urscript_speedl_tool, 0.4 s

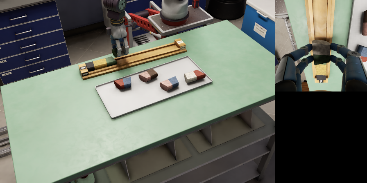R -123 859 1203, 0 100 0, 37 0 -93, 42, tips 18 -28 146, 18 30 146, -18 30 146, -18 -28 146. Camera 945, -3 69 73, 100 4 0

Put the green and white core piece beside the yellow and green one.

speedl(in_tool([-0.004, -0.007, 0.017, 0.00, 0.00, 0.04]), a=5)
rq_move(202)
set_thumb([0.000, 0.000, 0.000])
set_index([0.000, 0.000, 0.000])
set_middle([0.000, 0.000, 0.000])
set_ring([0.000, 0.000, 0.000])
